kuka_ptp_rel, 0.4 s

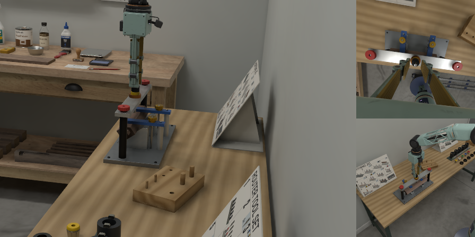R joints 5 25 93 -1 62 19, 779 -65 1096, 0 -1 -100, -39 -92 1, 42. Torso joints 13. Camera 386 -1909 1558, 28 91 -30, 96 -27 6

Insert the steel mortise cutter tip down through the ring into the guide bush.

PTP_REL {A1 -0.46, A2 -2.94, A3 -2.95, A4 -0.05, A5 6.24, A6 0.40}
GRIP(82.1)
